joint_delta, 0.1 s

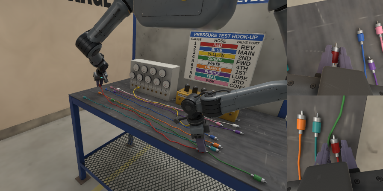R joints 20 31 -121 107 25 -92 161, 55 -150 34, 18 -30 -94, -93 -35 -6, 26. L joints -39 24 43 83 -22 -38 69, 129 739 83, 18 50 -85, 94 -33 0, 16. Torso joints 721. Base. Camera -564 -329 492, 70 61 -37, 67 -74 5

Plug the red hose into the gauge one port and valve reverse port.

R489497506471502526499501 L500500500500500500500484 B500500500
